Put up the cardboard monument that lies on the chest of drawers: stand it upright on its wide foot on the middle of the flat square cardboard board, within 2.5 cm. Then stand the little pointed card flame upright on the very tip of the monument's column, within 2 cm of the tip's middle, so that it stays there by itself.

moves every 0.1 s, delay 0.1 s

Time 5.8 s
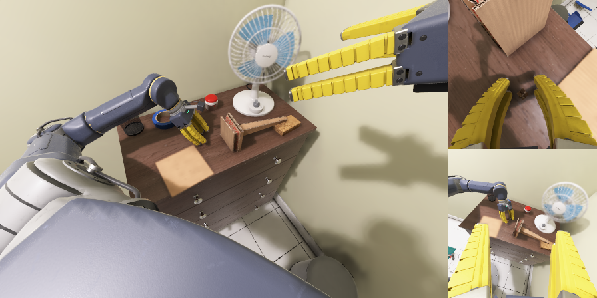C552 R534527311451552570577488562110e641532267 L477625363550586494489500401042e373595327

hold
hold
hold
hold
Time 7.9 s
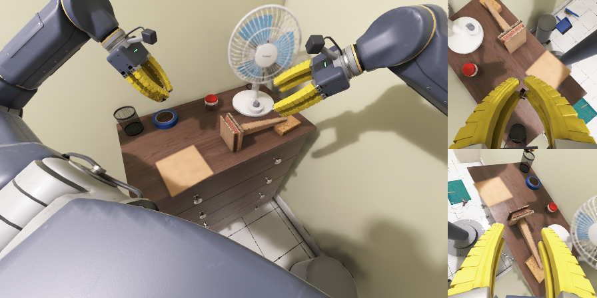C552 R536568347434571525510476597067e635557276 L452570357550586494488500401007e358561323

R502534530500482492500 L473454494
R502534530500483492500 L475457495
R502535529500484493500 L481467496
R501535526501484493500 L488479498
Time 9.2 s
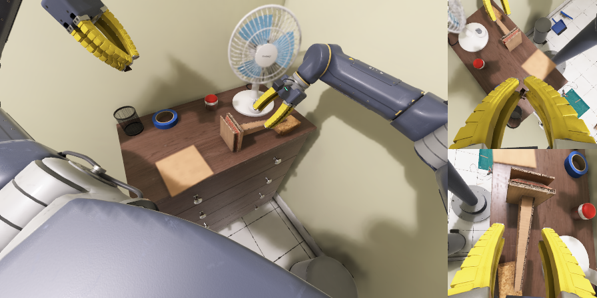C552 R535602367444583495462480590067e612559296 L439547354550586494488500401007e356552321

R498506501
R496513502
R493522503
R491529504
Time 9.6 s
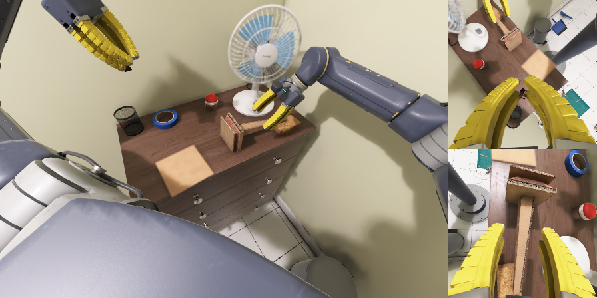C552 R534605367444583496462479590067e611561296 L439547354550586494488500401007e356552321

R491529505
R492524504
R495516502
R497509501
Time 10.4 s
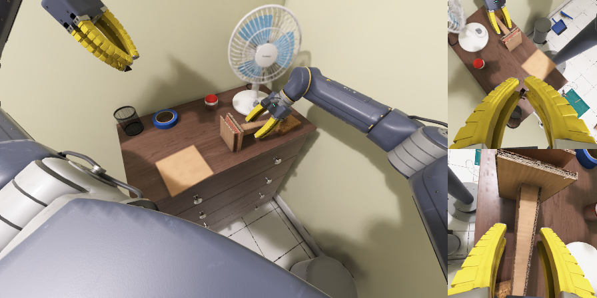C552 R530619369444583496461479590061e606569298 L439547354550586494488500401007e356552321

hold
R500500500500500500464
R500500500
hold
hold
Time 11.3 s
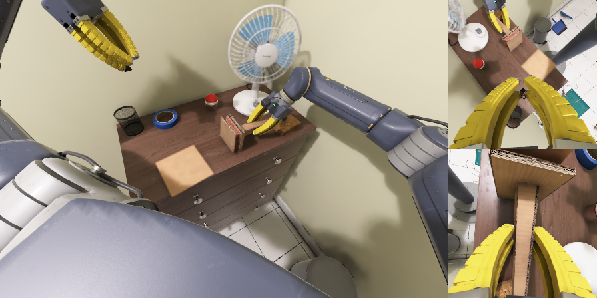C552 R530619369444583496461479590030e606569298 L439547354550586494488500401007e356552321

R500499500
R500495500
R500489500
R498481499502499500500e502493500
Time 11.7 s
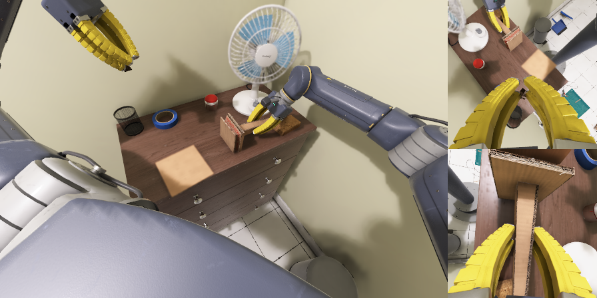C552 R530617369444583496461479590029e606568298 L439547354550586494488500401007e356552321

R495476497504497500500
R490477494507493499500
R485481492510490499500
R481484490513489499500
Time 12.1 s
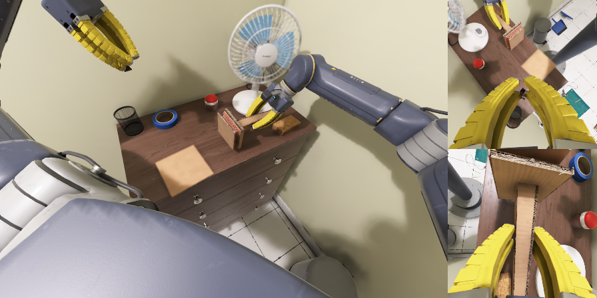C552 R527608367446584499455472585029e608564298 L439547354550586494488500401007e356552321

R481485489514488499500
R481486489514488499500
R481486489513488500500
R481486489514487499500
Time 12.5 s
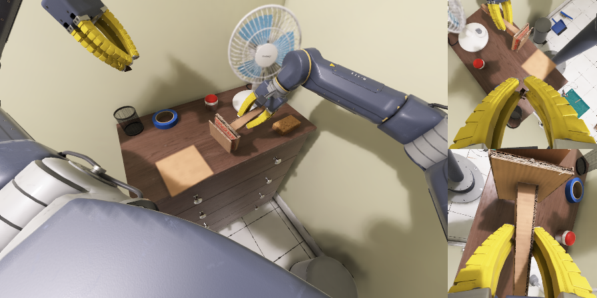C552 R518602363447585507440457568029e609561297 L439547354550586494488500401007e356552321

R481486489514487499500
R481486489514488499500
R481486490514488499500
R481485489514488499500
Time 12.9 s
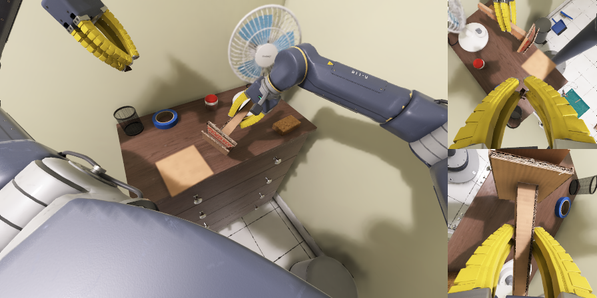C552 R510596358447583515429446545029e610558297 L439547354550586494488500401007e356552321

R481486489513488499500
R481486489513487499500
R480486490514487499500
R480487489514488499500e495497503
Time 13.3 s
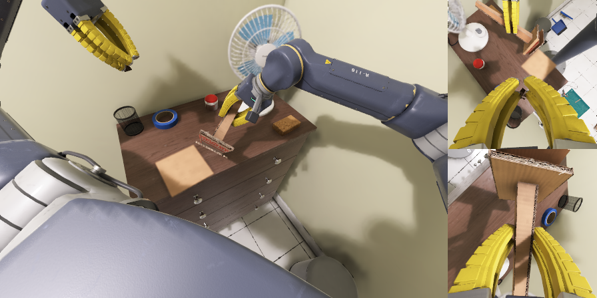C552 R501589353445580522421441518029e609554298 L439547354550586494488500401007e356552321

R480489489514488499500
R481493489514488499500
R481497489514488499500
R481501489514488499500
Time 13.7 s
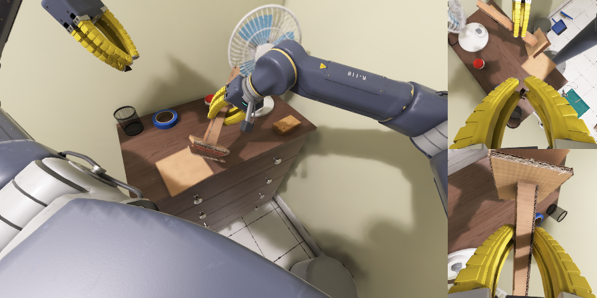C552 R493585349442576529419442491029e607553299 L439547354550586494488500401007e356552321

R481503489514487499500
R480504489514487499500
R481504489514488499500
R481503489514488499500
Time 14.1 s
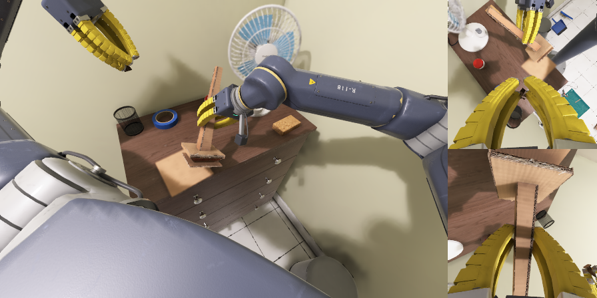C552 R484587344437571533422448464029e604554301 L439547354550586494488500401007e356552321

R481503488513488499500
R480504489513488498500
R480503489514488498500
R481503489514488499500
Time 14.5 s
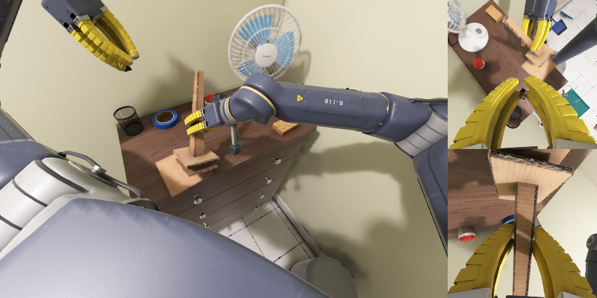C552 R476588339433565536430460440029e601555302 L439547354550586494488500401007e356552321

R481503488514487499500
R481504488514487499500e490507504
R481504489514488499500e490507504
R482503489513489499500e489504504
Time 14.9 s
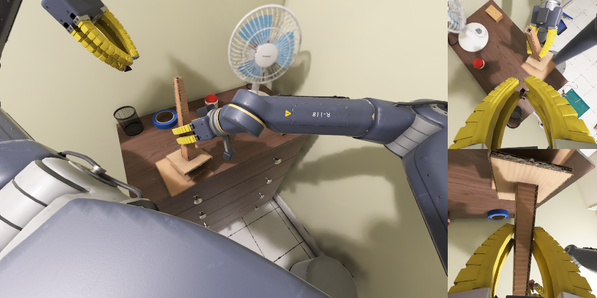C552 R467590334427559536443477421029e597557304 L439547354550586494488500401007e356552321

R482503489512489499500e490502504
R486502492510491499500e492501503
R492501495507495499500
R497501498503498500500
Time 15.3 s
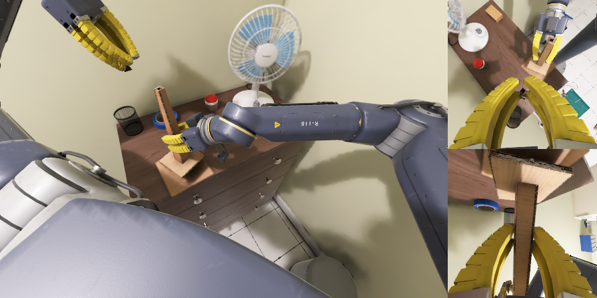C552 R461591330423554534455492411029e592558306 L439547354550586494488500401007e356552321

hold
hold
R500499500
hold
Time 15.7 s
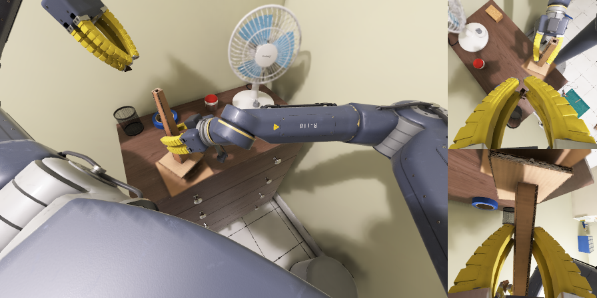C552 R460591330423553535455493411029e592559306 L439547354550586494488500401007e356552321

hold
R500503500
R499506500499501501500
R499509501498502502500
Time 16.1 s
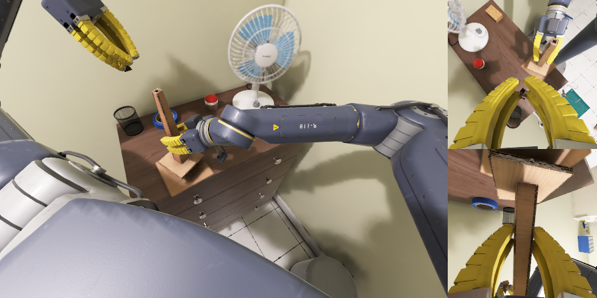C552 R460592330423553535455493411029e592559306 L439547354550586494488500401007e356552321

R499511501498502503500
R499509501
R500506501
R500503500
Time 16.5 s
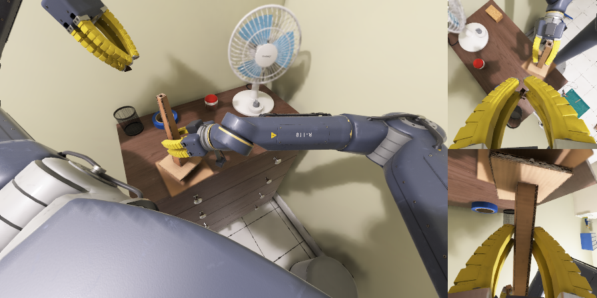C552 R460596330422551535454489412029e592565305 L439547354550586494488500401007e356552321

hold
hold
hold
R500501500500500500516
hold
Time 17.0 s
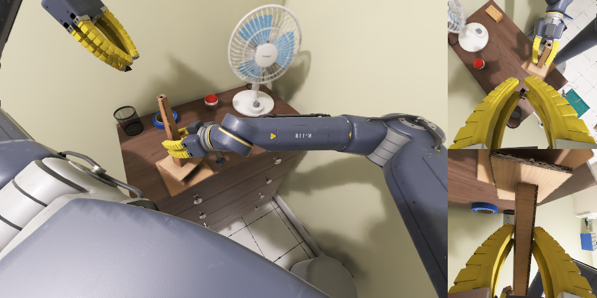C552 R460596330422552535454490412029e592566305 L439547354550586494488500401007e356552321

hold
hold
hold
hold
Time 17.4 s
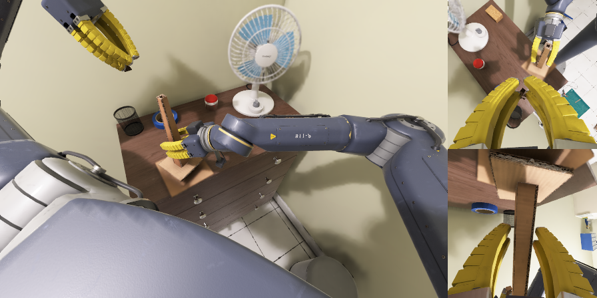C552 R460596330422552535454489412046e592566305 L439547354550586494488500401007e356552321

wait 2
R505496498500500500529
R512492495 L501500499
R521486491 L504500495500501500500
R529482488 L509499488
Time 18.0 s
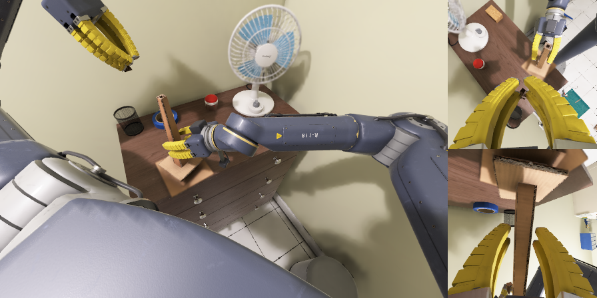C552 R463594329422552535454489412049e594565304 L439547354550586494488500401007e356552321

R536480486 L516498478500502500500
R540482486 L522498471500502500500
R540486488 L524498468500502500500
R538490490 L524498468500502500500
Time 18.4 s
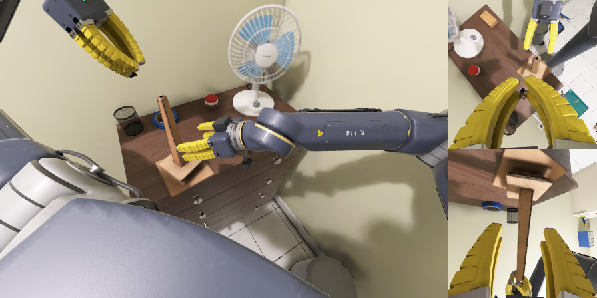C552 R479586323422551535453490412075e609557298 L447546344550587493485500401007e355549320

R529493493 L519498475500502500500
R518496495 L512499484499502499500
R508499498e508499494 L505499493
Re503501498
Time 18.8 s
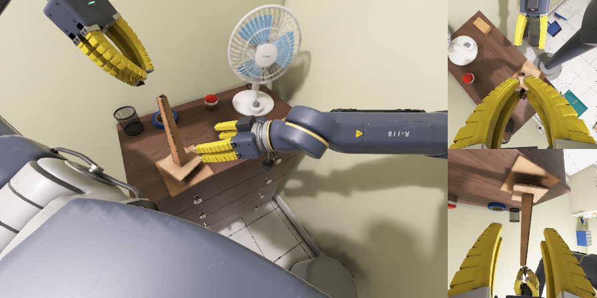C552 R490584320422551535453490412075e622553290 L454546334549587491483500402007e355540318

hold
hold
hold
hold
L504502499
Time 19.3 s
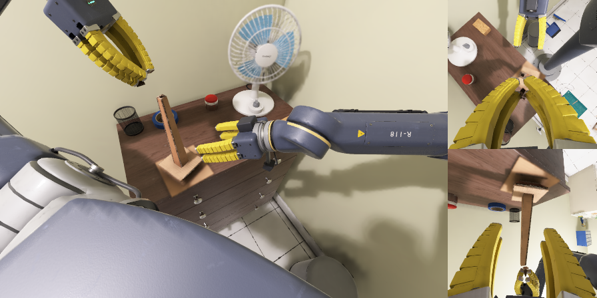C552 R490584320422551535454489412075e622553289 L454545334550586491483500402007e355540318

L509504498
L516506497
L520509497
L519510497
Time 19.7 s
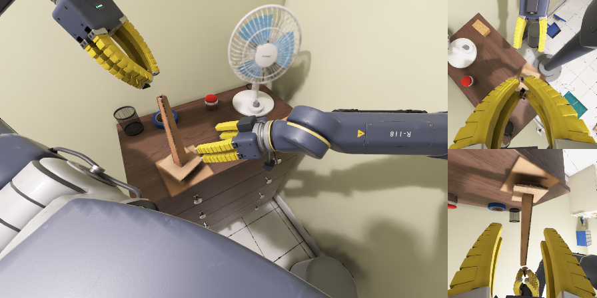C552 R490584320422552535454489412075e622553289 L458547334550586491483500402007e355535317

L515509498
L509508498
L504507499
L501505500
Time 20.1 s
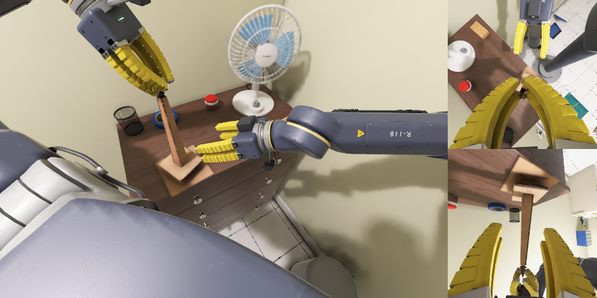C552 R490584320422552535454489412075e622553289 L464551332549587491482500402007e356527317

L500503501
L500502500
L500501500
hold
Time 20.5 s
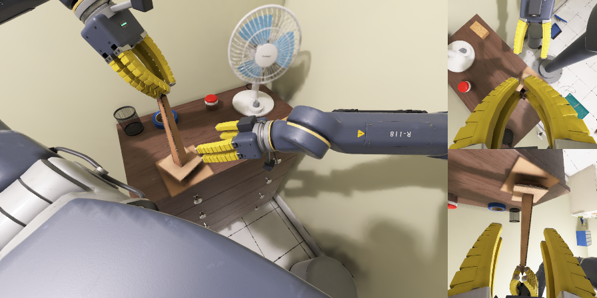C552 R490584320422551535454490412075e622553289 L464552333550586491483500402007e356529317

hold
L500501500500500500527
hold
hold
hold
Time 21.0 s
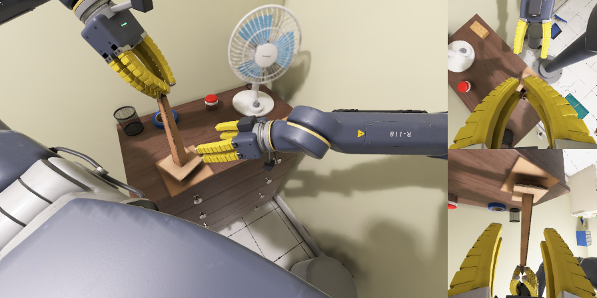C552 R490584320422552535454489412075e622553289 L464552333550586491483500402007e356529317

hold
hold
hold
hold
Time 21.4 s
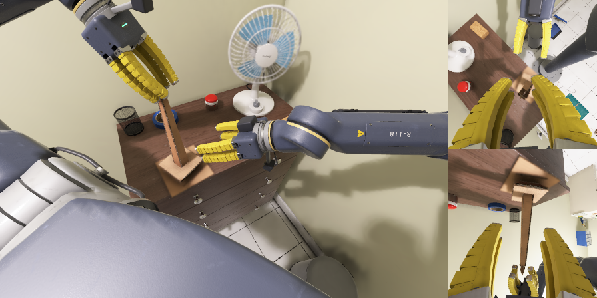C552 R490584320422552535454489412075e622553289 L464553333550586491483500402035e356529317

L499498500500500500525
L497495500
L494489501500500500540
L490482502500500500540
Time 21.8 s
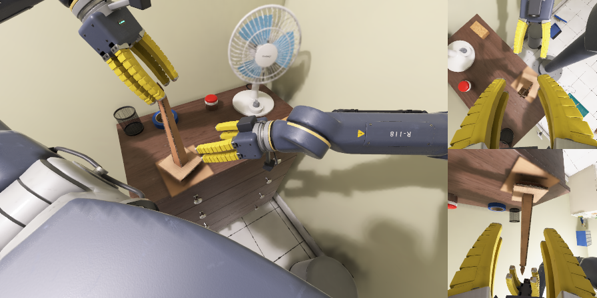C552 R490584320422552535454489412075e622553289 L463551333550586491483500402065e356529317

L486474503500500500538
L482468503
L480466503
L480466503
